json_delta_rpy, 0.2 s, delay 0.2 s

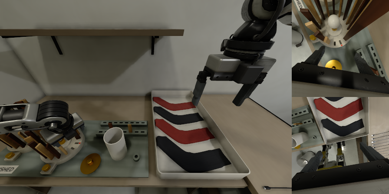R 353 -196 376, 0 0 -100, 0 -100 0, 110. L 373 339 159, 24 35 -90, 82 -57 0, 87. Base. Camera 128 2 545, 82 2 -58, 2 -100 0

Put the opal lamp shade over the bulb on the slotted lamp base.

{"left": {"position": {"x": 1.3, "y": -29.8, "z": 6.5}, "rotation": {"roll": -4.6, "pitch": 1.9, "yaw": 6.9}, "grip": 0.97}}
